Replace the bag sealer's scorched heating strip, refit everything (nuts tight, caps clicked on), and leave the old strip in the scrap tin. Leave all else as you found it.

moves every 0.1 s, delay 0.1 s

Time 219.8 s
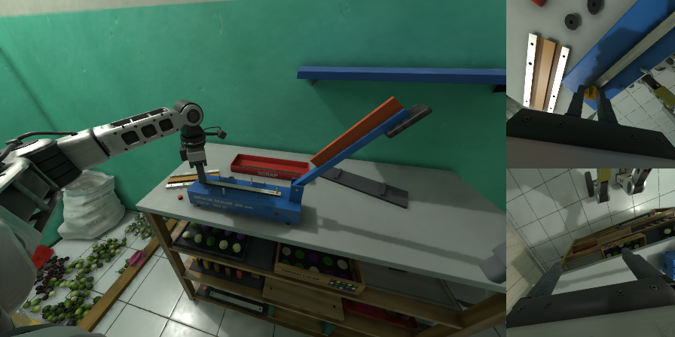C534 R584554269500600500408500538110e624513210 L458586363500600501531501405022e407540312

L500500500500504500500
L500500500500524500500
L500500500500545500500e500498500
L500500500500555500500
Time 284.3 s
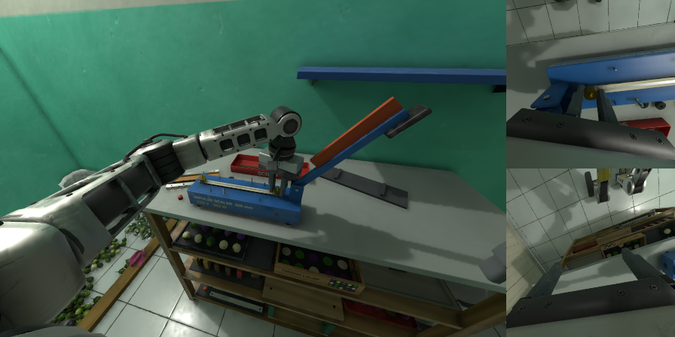C534 R584554269500600500408500538110e624513210 L518586347500600500418500557024e451546325

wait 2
L500500500500509500500
L500500500500518500500
L500500500500522500500
L500500500500520500500e499495501
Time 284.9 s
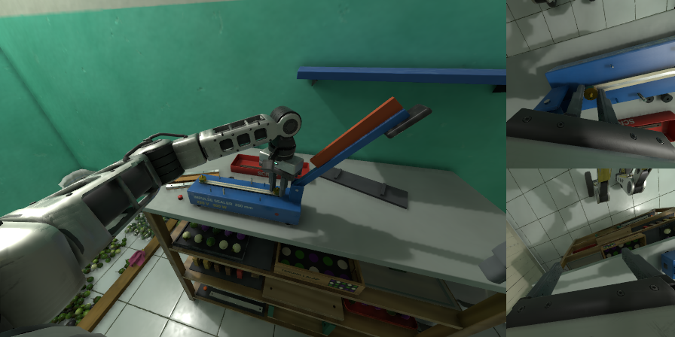C534 R584554269500600500408500538110e624513210 L518586347500600500428500570024e451546325

L500500500500513500500
hold
hold
L500500500500522500500
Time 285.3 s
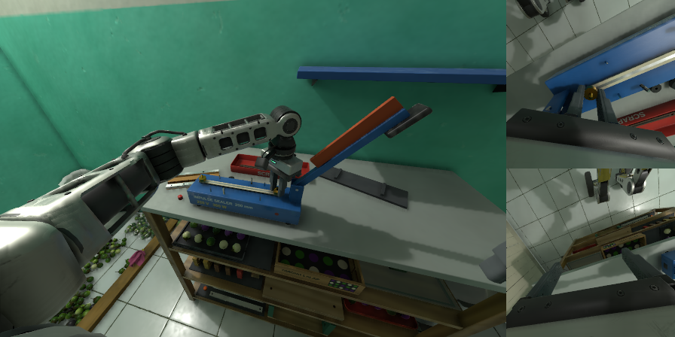C534 R584554269500600500408500538110e624513210 L518586347500600500440500580023e451544326

L500500500500545500500
L500500500500556500500
L500500500500487500500
hold
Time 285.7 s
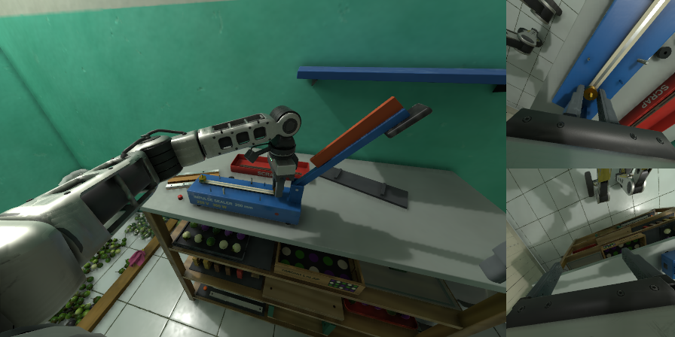C534 R584554269500600500408500538110e624513210 L518586347500600500489500599024e451544326

hold
hold
hold
L500500500500509500500
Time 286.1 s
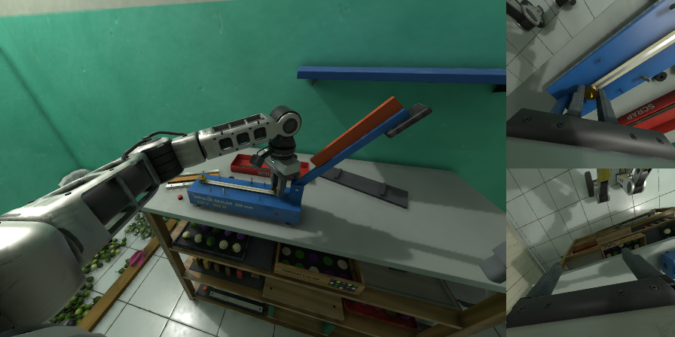C534 R584554269500600500408500538110e624513210 L518586347500600500456500590022e451545326

L500500500500518500500
L500500500500523500500
L500500500500521500500
L500500500500514500500
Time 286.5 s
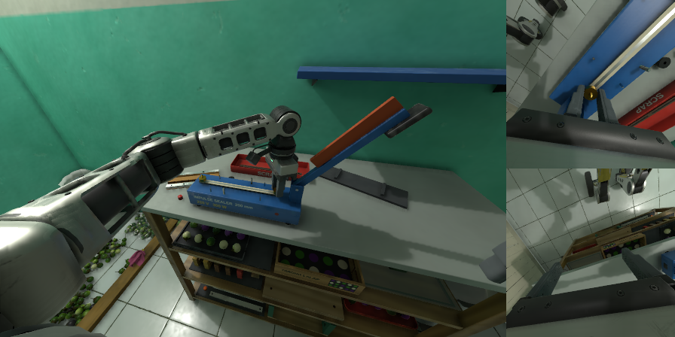C534 R584554269500600500408500538110e624513210 L518586347500600500478500598024e451544326

hold
hold
L500500500500509500500e500495501
L500500500500518500500
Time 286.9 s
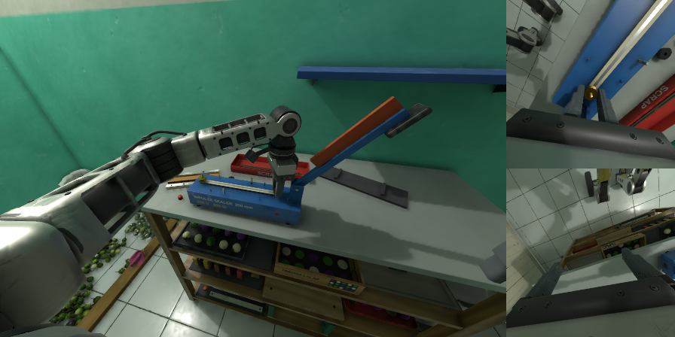C534 R584554269500600500408500538110e624513210 L518586347500600500487500599024e451544326

L500500500500522500500
L499500500500520500500
L500500500500512500500
L500500500
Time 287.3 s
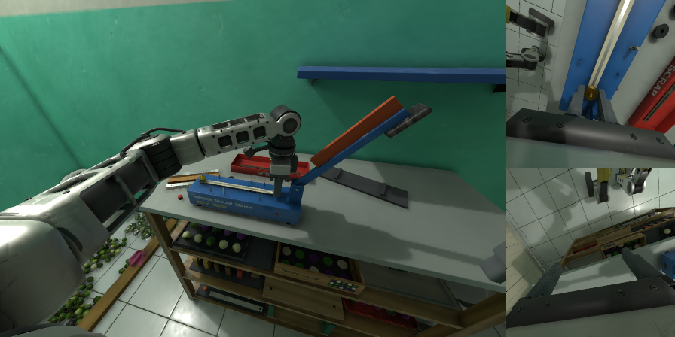C534 R584553269500600500408500538110e624513210 L518586347500600500516500599023e450543326

L500500500500501500500
hold
hold
L500500500500522500500
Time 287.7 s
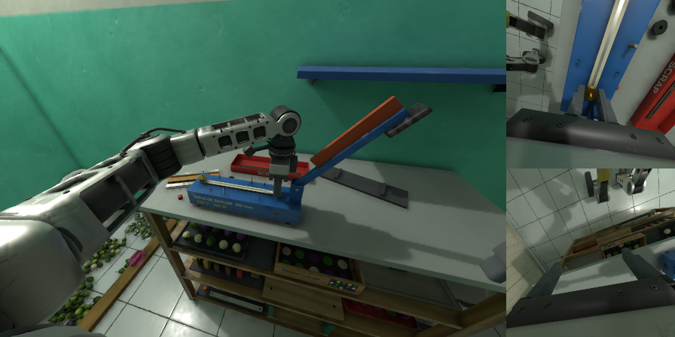C534 R584553269500600500408500538110e624513210 L518586347500600500518500598022e450543326

L500500500500545500500
L500500500500556500500
L500500500500480500500
hold
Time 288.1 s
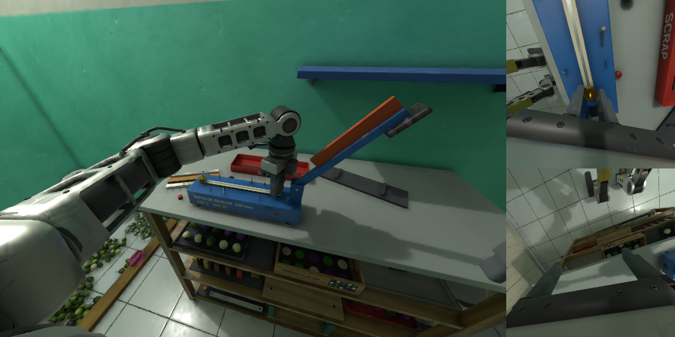C534 R584553269500600500408500538110e624513210 L518586347500600500565500576024e450542326

hold
hold
hold
L500500500500509500500
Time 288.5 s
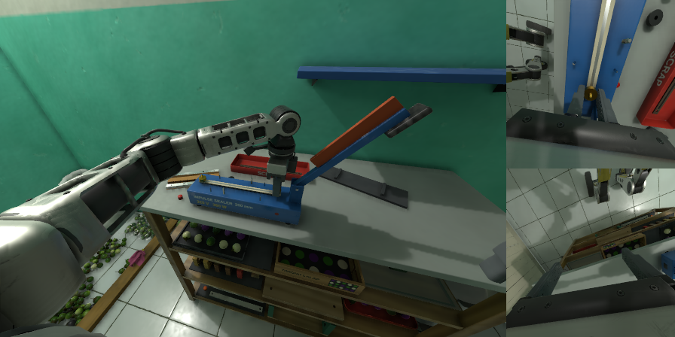C534 R584553269500600500408500538110e624513210 L518586347500600500530500595022e450543326

L501500500500518500500
L501500499500522500500
L500500499500522500500
L500500500500514500500
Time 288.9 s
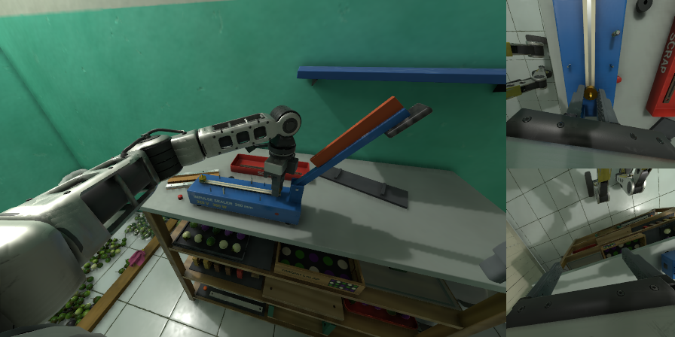C534 R584553269500600500408500538110e624513210 L519586347500600500551500586024e451543326

L500500500500506500500
hold
hold
L500500500500509500500e500495501
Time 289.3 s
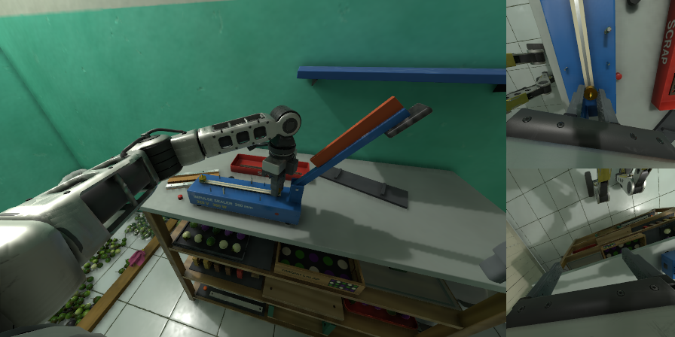C534 R584553269500600500408500538110e624513210 L518586347500600500558500582024e451543326

L500500500500518500500
L500500500500522500500
L500500500500520500500
L500500500500513500500
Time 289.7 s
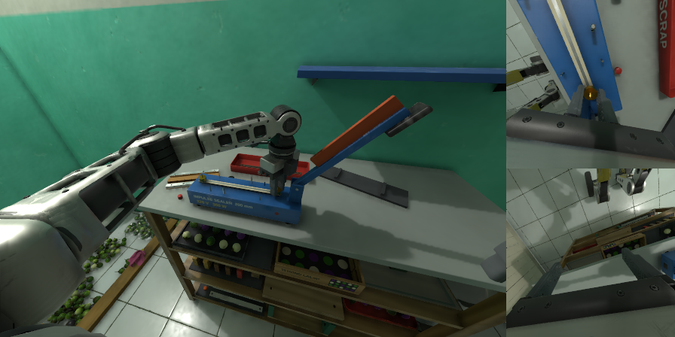C534 R584553269500600500408500538110e624513210 L518586347500600500576500565023e450541326

hold
hold
L500500500500517500500
L500500500500536500500
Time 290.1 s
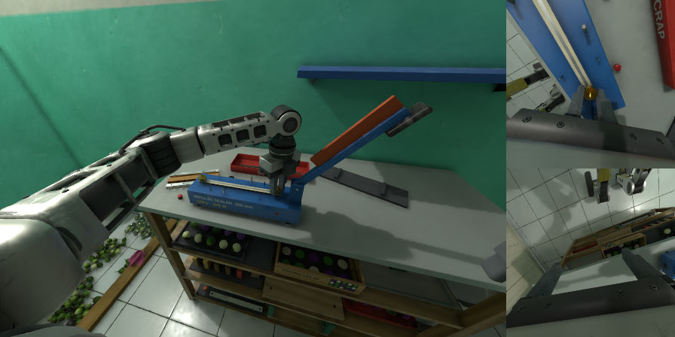C534 R584553269500600500408500538110e624513210 L518586347500600500582500557023e450541326

L500500500500544500500
L500500500500486500500
hold
hold
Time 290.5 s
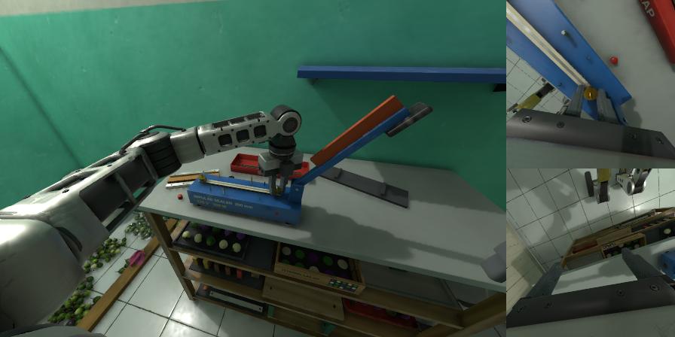C534 R584553269500600500408500538110e624513210 L518586347500600500589500545023e450542326

hold
hold
L500500500500509500500
L500500500500517500500
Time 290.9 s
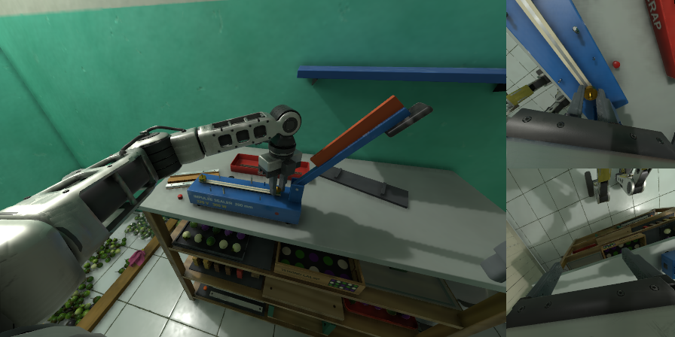C534 R584553269500600500408500538110e624513210 L518586347500600500587500548022e450542326

L500500499500522500500
L500500499500522500500
L500500500500515500500
hold
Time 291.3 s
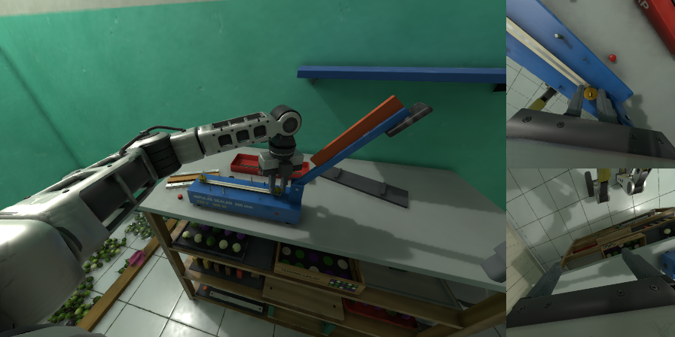C534 R584553269500600500408500538110e624513210 L518586347500600500597500522024e450542326

hold
L500500500500510500500
L500500500500518500500e498496500
L500500500500522500500
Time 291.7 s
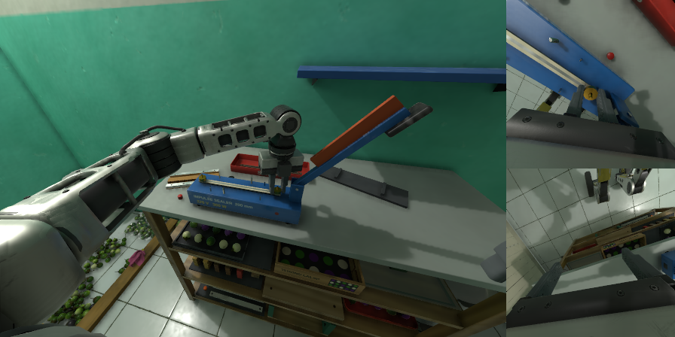C534 R584553269500600500408500538110e624513210 L518586347500600500599500512024e450542326

L500500500500520500500
L500500500500513500500
hold
hold
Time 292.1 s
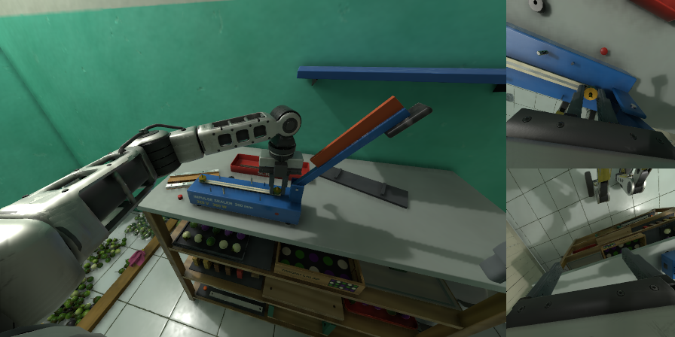C534 R584553269500600500408500538110e624513210 L518586347500600500599500488023e450541326

L500500500500515500500
L500500500500530500500
L500500500500536500500
L500500500500536500500
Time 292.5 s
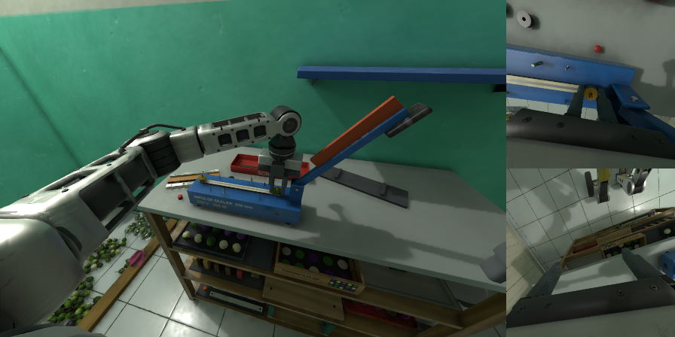C534 R584553269500600500408500538110e624513210 L518586347500600500593500463023e450541326

L500500500500524500500
L500500500500488500500
hold
hold
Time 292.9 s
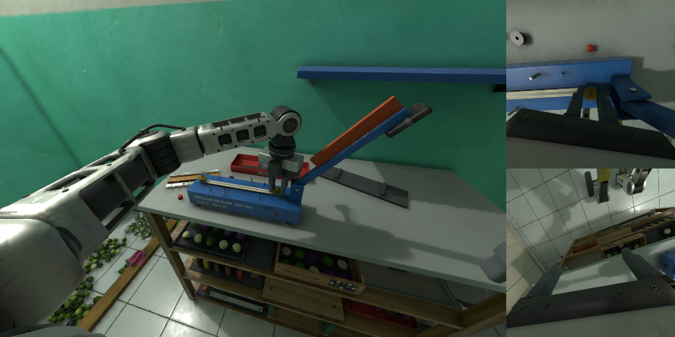C534 R584553269500600500408500538110e624513210 L518586347500600500588500453024e450541326

hold
hold
L500500500500500500511
hold
hold
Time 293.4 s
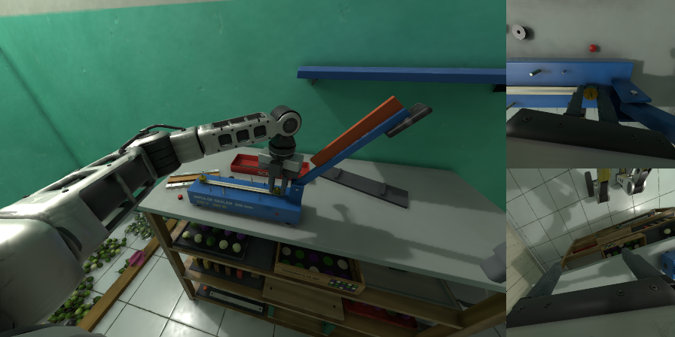C534 R584553269500600500408500538110e624513210 L518586347500600500589500454034e450541326

hold
L500500500500490500500
L500500500500470500500
L500500500500454500500
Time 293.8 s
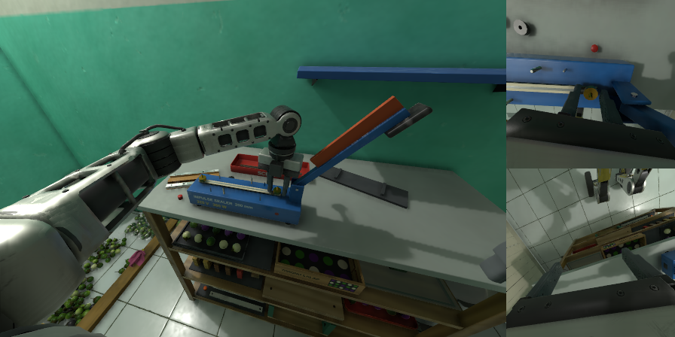C534 R584553269500600500408500538110e624513210 L518586347500600500593500465034e450541326

L500500500500448500500e500501500
L500500500500447500500
L500500500500446500500
L500500500500446500500
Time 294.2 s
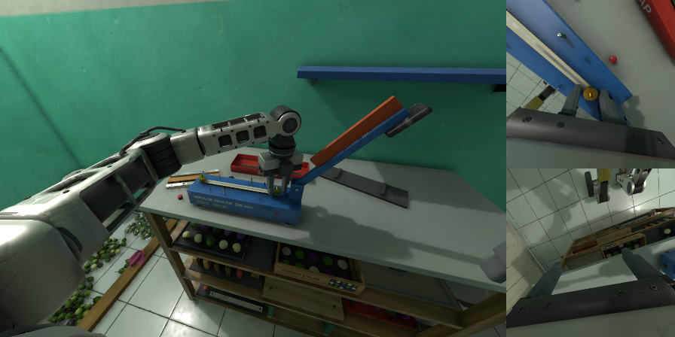C534 R584553269500600500408500538110e624513210 L518586347500600500592500539034e450542326

L500500500500447500500
L500500500500447500500e501501500
L500500500500447500500
L500500500500447500500
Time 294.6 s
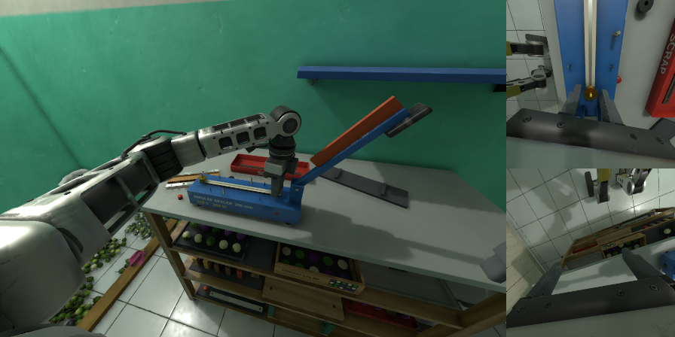C534 R584553269500600500408500538110e624513210 L518586347500600500537500593034e451544326

L500500500500447500500
L500500500500447500500
L500500500500447500500e501501500
L500500500500447500500
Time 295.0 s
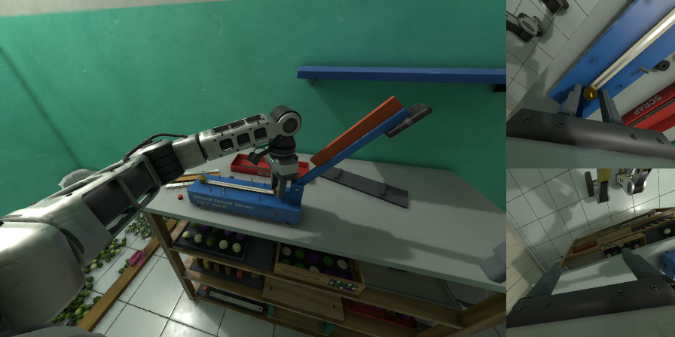C534 R584553269500600500408500538110e624513210 L518586347500600500461500592034e451546325

L500500500500447500500
L500500500499456500500
L500500500500477500500
hold
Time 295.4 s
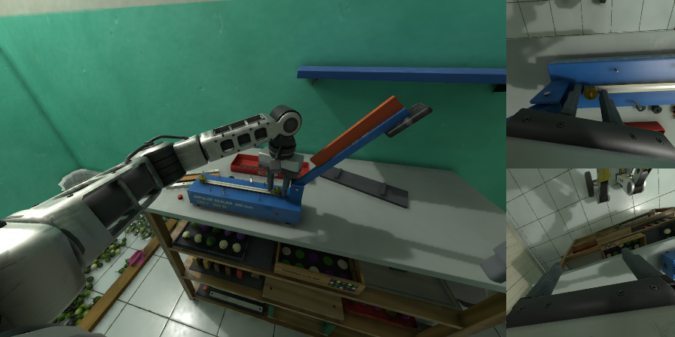C534 R584553269500600500408500538110e624513210 L518586347500600500412500547034e452547325

L500500500500500500500
L499500500500500500466
hold
hold
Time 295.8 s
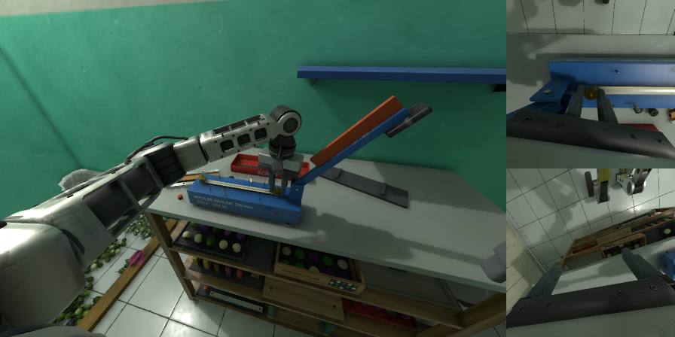C534 R584553269500600500408500538110e624513210 L518586347500600500411500546023e452547325

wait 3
L500500500500509500500
L500500500500518500500
L500500500500522500500
L500500500500521500500
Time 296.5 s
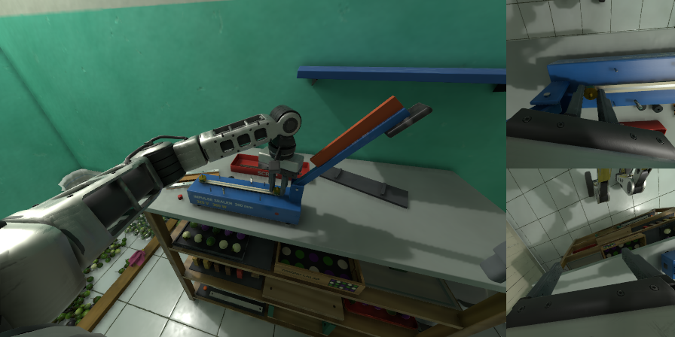C534 R584553269500600500408500538110e624513210 L519586347500600500417500556024e452547325

L499500500500514500500
hold
L500500500
hold
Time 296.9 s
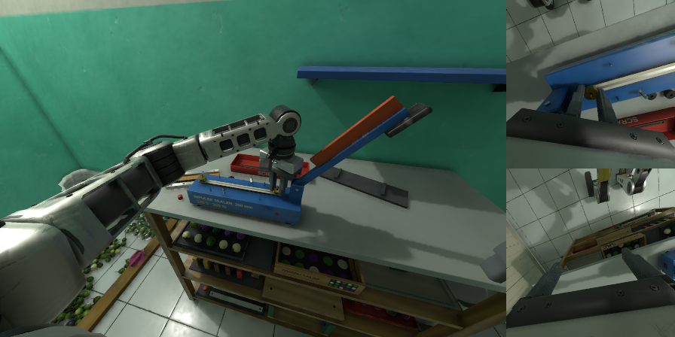C534 R584553269500600500408500538110e624513210 L518586347500600500430500571023e451547325

L500500500500501500500
L500500500500509500500
L500500500500517500500
L500500500500521500500
L500500500500520500500
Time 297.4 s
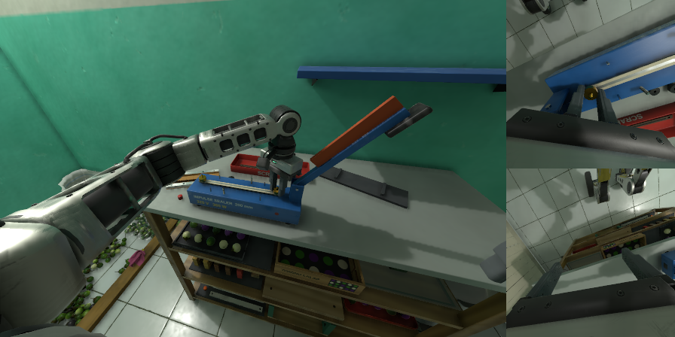C534 R584553269500600500408500538110e624513210 L518586347500600500439500579023e451546325

L500500500500512500500
hold
hold
L500500500500523500500e500495501
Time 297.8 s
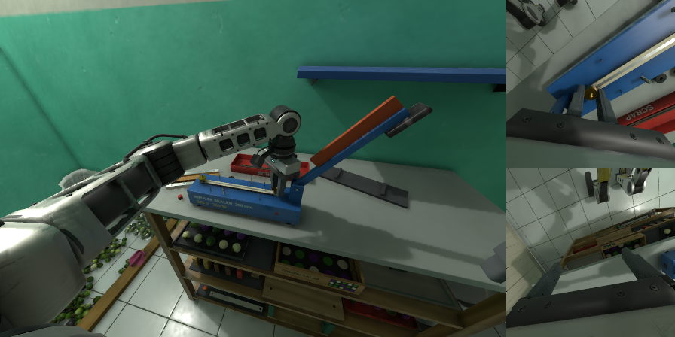C534 R584553269500600500408500538110e624513210 L518586347500600500454500589022e451546325

L500500500500544500500
L500500500500553500500
L500500500500554500500
L500500500500554500500
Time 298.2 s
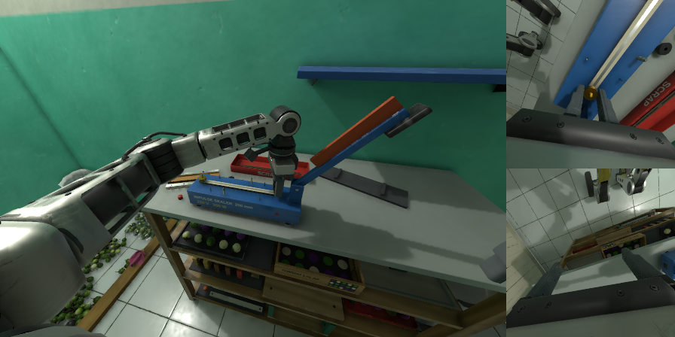C534 R584553269500600500408500538110e624513210 L518586347500600500501500600024e451545326

L500500500500553500500
L500500500501553500500e499494501
L500500500501554500500
L500500500500554500500
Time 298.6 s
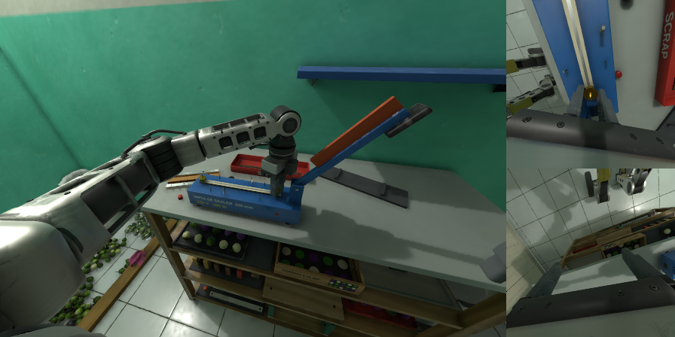C534 R584553269500600500408500538110e624513210 L518586347500600500571500571024e451543326

L500500500500553500500
L500500499500553500500
L500500499500553500500
L500500500500553500500e500493501
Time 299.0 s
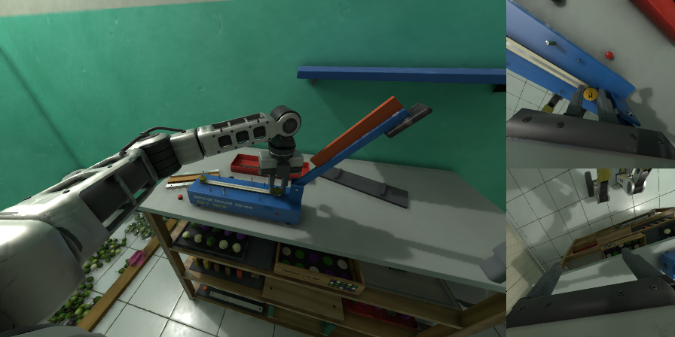C534 R584553269500600500408500538110e624513210 L518586347500600500600500501024e450542326

L500500501500549500500
L500500500500532500500
L500500500500513500500
hold
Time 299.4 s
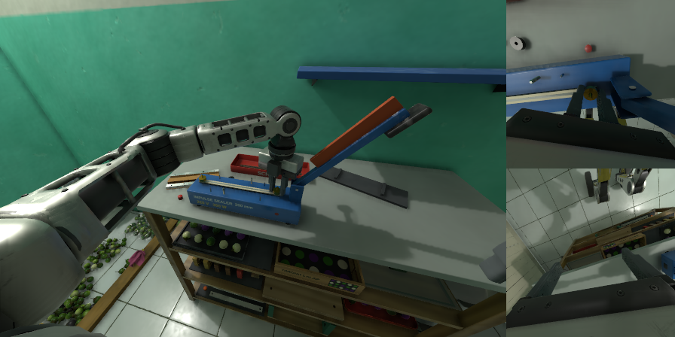C534 R584554269500600500408500538110e624513210 L518586347500600500580500441024e450541326

L500500500
L500500500500500500510
hold
hold
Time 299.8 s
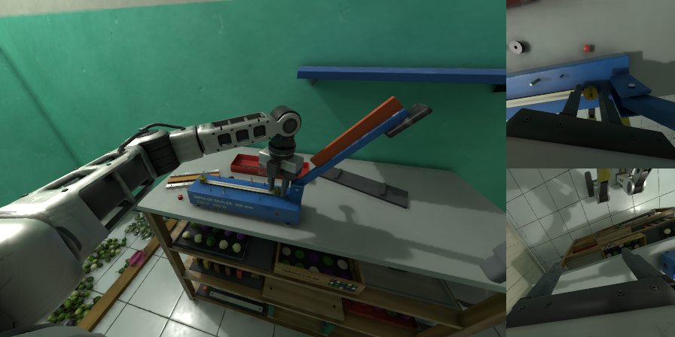C534 R584553269500600500408500538110e624513210 L518586347500600500579500439034e450541326

hold
L500500500500497500500
L500500500500476500500
L500500500500454500500
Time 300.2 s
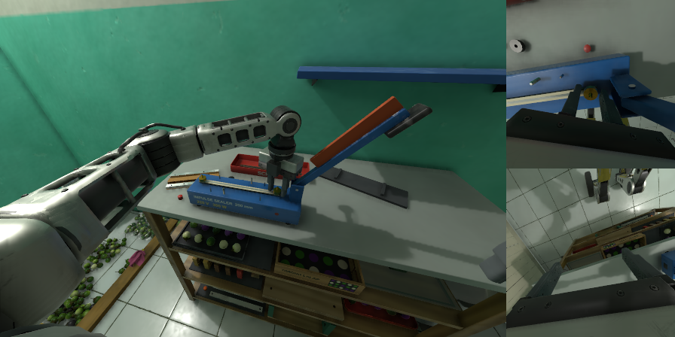C534 R584553269500600500408500538110e624513210 L518586347500600500582500443034e450541326

L500500500500443500500
L500500500500441500500
L500500500500441500500
L500500500500441500500e500501500
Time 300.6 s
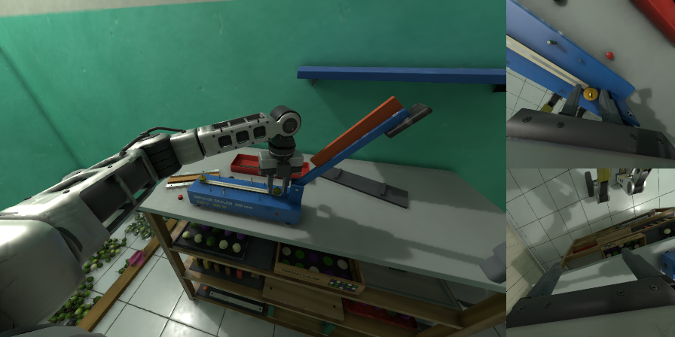C534 R584553269500600500408500538110e624513210 L518586347500600500597500522034e450542326

L500500500500441500500
L500500500500441500500
L500500500500441500500
L500500500500441500500
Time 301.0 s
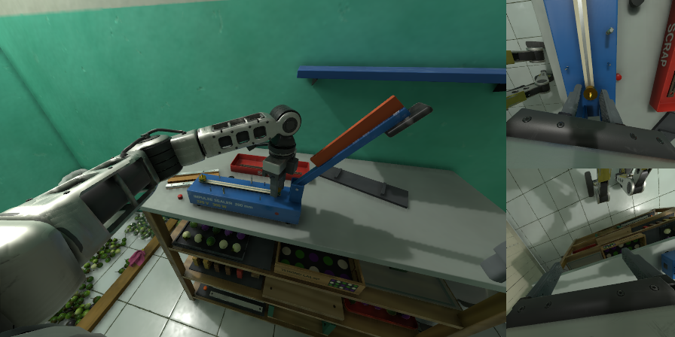C534 R584553269500600500408500538110e624513210 L518586347500600500546500589034e451543326

L500500500500441500500e502501500
L500500500500441500500
L500500500500441500500
L500501499499441500500
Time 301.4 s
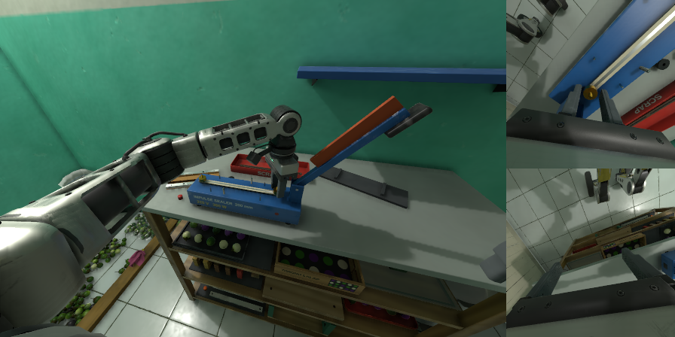C534 R584553269500600500408500538110e624513210 L518586347500600501461499592034e451545326

L500500500500440500500
L500500500500440500500e500500500
L500500500500441500500e497493501
L499500500500445500500
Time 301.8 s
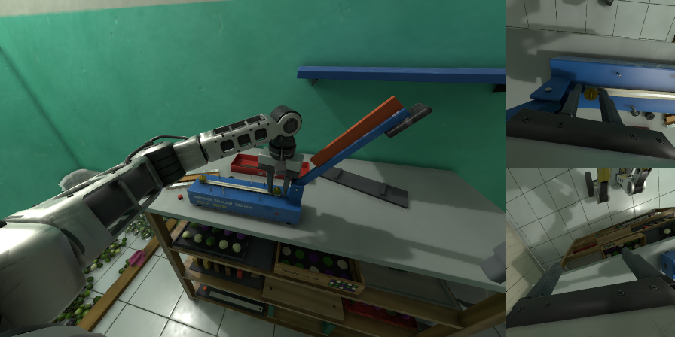C534 R584553269500600500408500538110e624513210 L519586347500600500404500529034e452547325

L500500500500465500500
L500500500500487500466
hold
hold
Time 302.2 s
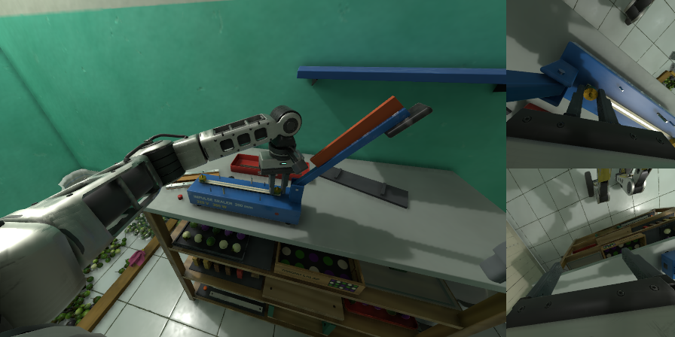C534 R584553269500600500408500538110e624513210 L518586347500600500401500488024e452546325

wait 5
L499500500
hold
hold
L499500500500509500500
L499500500500518500500
L499500500500522500500
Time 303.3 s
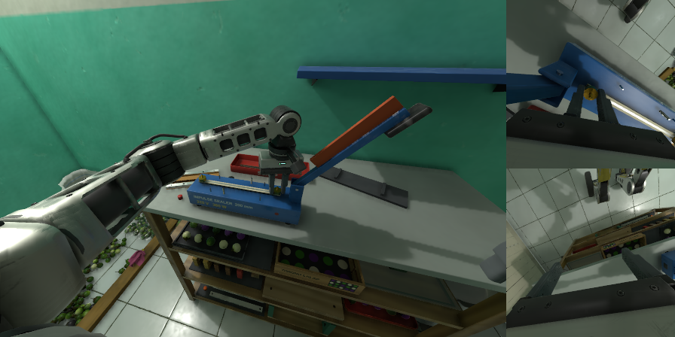C534 R584553269500600500408500538110e623513210 L518586347500600500400500495024e451546325

L499500500500521500500
L499500500500513500500
hold
hold
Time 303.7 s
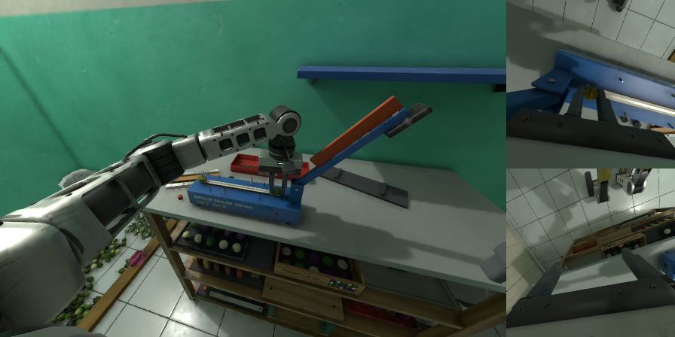C534 R584553269500600500408500538110e623513210 L518586347500600500402500518023e451546325

L499500499500509501500
L499500499500518501500
L499500500500522500500e498494501
L499500500500522500500
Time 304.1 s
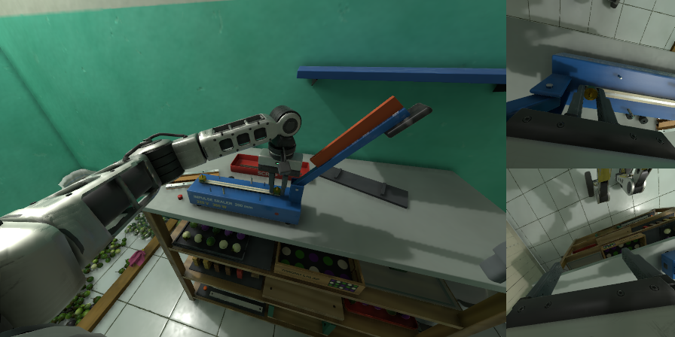C534 R584553269500600500408500538110e623513210 L518586347500600500406500533023e451546325

L499500500500515500500
hold
hold
L499500500500524501500
